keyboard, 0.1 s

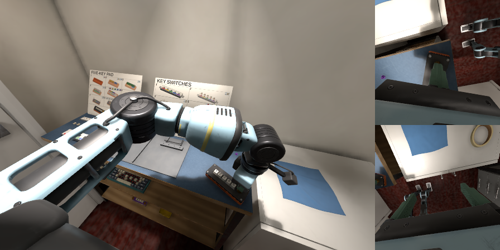R 454 270 81, 0 100 0, 95 0 -32, 110. L 183 422 214, 0 100 0, -73 0 -69, 0. Base. Camera 471, 0 60 80, 100 0 0

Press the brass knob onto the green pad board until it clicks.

L> f3
